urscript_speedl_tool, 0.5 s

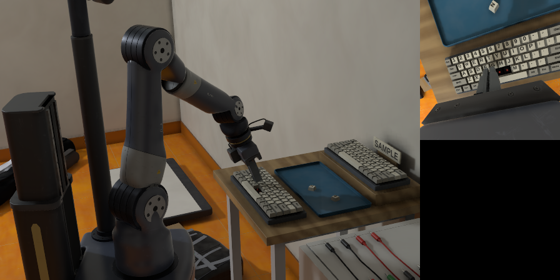R 87 762 1616, 32 94 10, 31 0 -95, 3. Camera 816, -2 37 93, 100 6 0

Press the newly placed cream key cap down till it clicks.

speedl(in_tool([-0.011, 0.001, 0.027, 0.00, 0.00, 0.00]), a=5)
rq_move(240)
